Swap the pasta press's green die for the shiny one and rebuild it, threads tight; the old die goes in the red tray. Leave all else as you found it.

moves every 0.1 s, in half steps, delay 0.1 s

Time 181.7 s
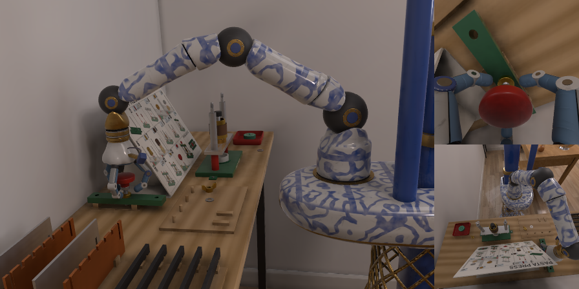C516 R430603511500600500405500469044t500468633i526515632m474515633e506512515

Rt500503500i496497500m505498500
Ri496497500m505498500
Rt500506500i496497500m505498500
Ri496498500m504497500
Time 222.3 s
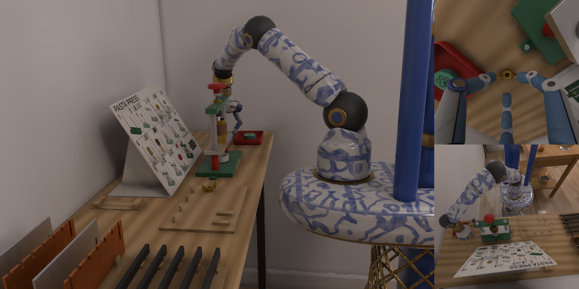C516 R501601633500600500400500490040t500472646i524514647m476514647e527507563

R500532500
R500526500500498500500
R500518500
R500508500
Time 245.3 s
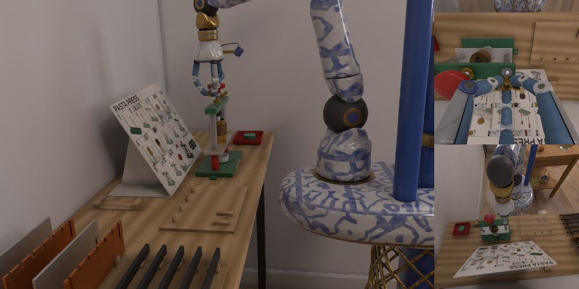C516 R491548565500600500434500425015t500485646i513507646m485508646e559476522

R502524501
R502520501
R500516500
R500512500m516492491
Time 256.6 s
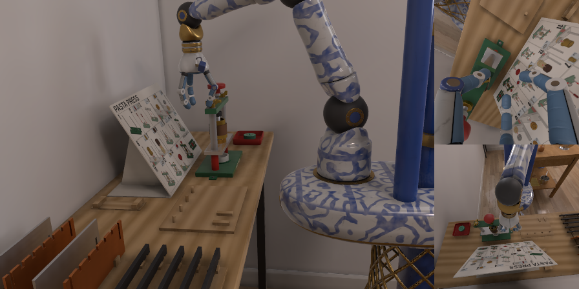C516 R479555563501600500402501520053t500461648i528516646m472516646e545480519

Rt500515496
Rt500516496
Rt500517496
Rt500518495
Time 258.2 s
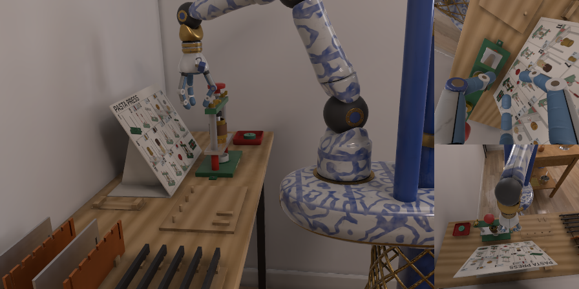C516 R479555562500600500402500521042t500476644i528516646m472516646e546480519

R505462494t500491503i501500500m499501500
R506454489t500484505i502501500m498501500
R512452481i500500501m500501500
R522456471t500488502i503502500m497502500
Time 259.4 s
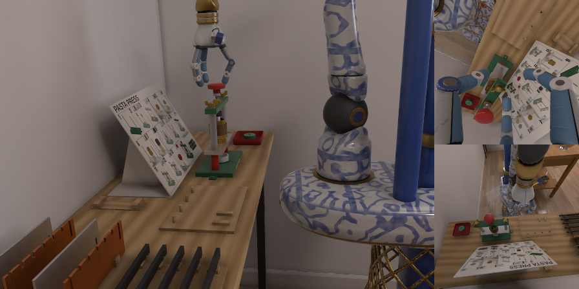C516 R492535544500600501402500520064t500460646i535520646m466520646e570474521

hold
hold
hold
hold
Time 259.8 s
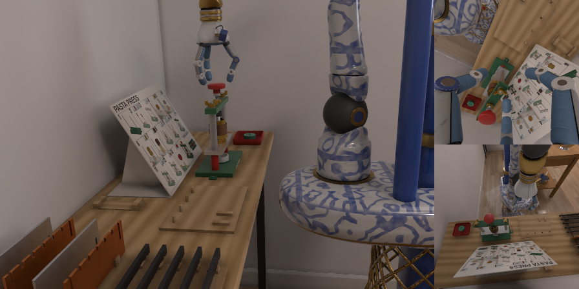C516 R494534541500600500402500520070t500457646i537521646m463522646e572474522

hold
hold
hold
hold
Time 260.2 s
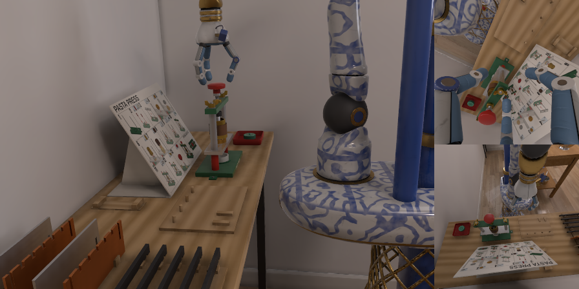C516 R494534541500600500402500520070t500457646i537521646m463522646e572474522

hold
hold
hold
hold
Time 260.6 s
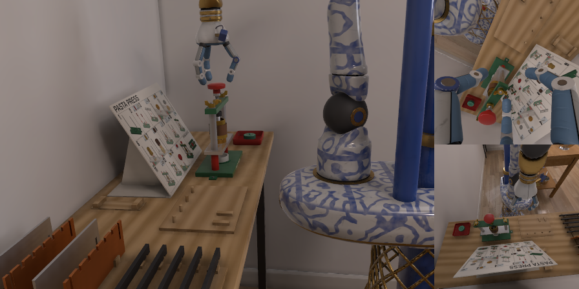C516 R494534541500600500402500520070t500457646i537521646m463522646e572474522

done
